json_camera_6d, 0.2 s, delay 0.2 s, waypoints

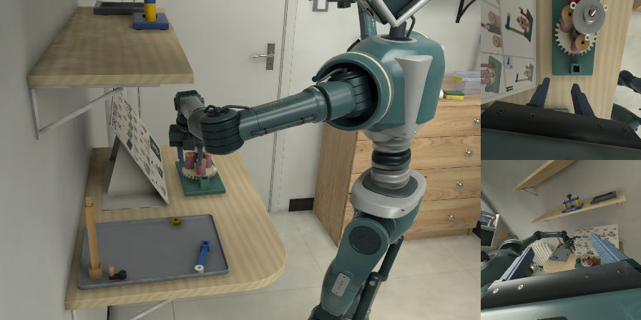R 279 -535 1526, -76 31 -57, -64 -24 73, 110. L -147 4 1383, -3 76 65, 100 0 5, 42. Base. Camera 729, 4 -90 -43
{"right": {"position": [0.279, -0.535, 1.526], "rotation": [-0.088, -0.921, -0.380, -0.642, -0.239, 0.729], "gripper": 0.110}, "left": {"position": [-0.147, 0.004, 1.383], "rotation": [-0.042, -0.652, 0.757, 0.999, -0.003, 0.053], "gripper": 0.042}, "base": [0.000, 0.000, 0.000]}

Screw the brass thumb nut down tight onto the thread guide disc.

{"right": {"position": [0.279, -0.534, 1.526], "rotation": [-0.089, -0.921, -0.380, -0.642, -0.239, 0.729], "gripper": 0.110}, "left": {"position": [-0.155, 0.039, 1.338], "rotation": [-0.128, -0.576, 0.807, 0.991, -0.041, 0.128], "gripper": 0.042}, "base": [-0.001, 0.000, 0.000]}
